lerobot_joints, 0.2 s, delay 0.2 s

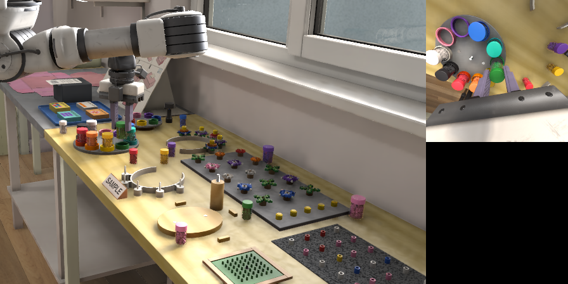R joints 28 100 -96 134 94 -79 53, 508 214 72, -1 -1 -100, 79 -61 0, 29. Torso joints 573. Base. Camera 256 -1178 488, 33 89 -31, 94 -33 5
{"j1.pos": 27.9, "j2.pos": 99.7, "j3.pos": -95.6, "j4.pos": 134.2, "j5.pos": 93.7, "j6.pos": -79.5, "j7.pos": 52.8, "grip.pos": 26, "t1.pos": 573.1, "forward.pos": 0.0, "left.pos": 0.0, "turn_left.pos": 0.0}

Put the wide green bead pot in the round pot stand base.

{"j1.pos": 27.8, "j2.pos": 99.4, "j3.pos": -96.1, "j4.pos": 134.2, "j5.pos": 93.2, "j6.pos": -79.3, "j7.pos": 52.9, "grip.pos": 22, "t1.pos": 573.1, "forward.pos": -0.1, "left.pos": 0.0, "turn_left.pos": 0.0}
